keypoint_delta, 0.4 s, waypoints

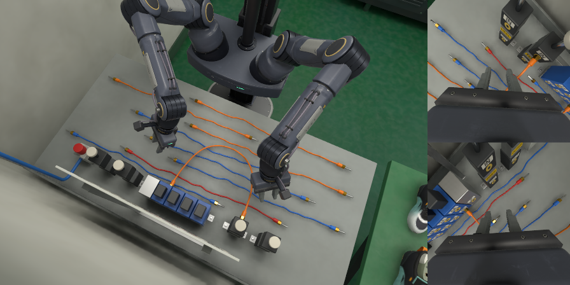R -197 901 324, -35 92 -18, -43 1 90, 34. L 182 894 142, 8 92 -38, -98 0 -22, 34. Base. Camera 1060, 0 94 35, 100 0 0

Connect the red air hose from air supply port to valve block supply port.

R451509503465499534513501544 L509511477544501496526501535 B500500500
